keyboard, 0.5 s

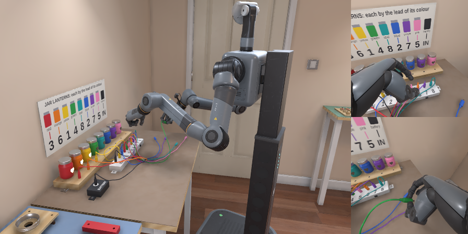R -54 509 1407, -32 79 -52, -63 23 74, 0, tips 16 35 107, 25 56 108, 6 45 63, -14 43 56. L -201 447 1231, 5 86 50, 100 -1 -9, 9, tips 24 -26 124, 25 -67 125, 6 -35 75, -12 -33 68. Base. Camera 617, 0 31 95, 100 -1 0

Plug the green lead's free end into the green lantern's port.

R> a26 f1 s7 k5 e1 j3 L> d60 r1 w77 i11 e16 j1
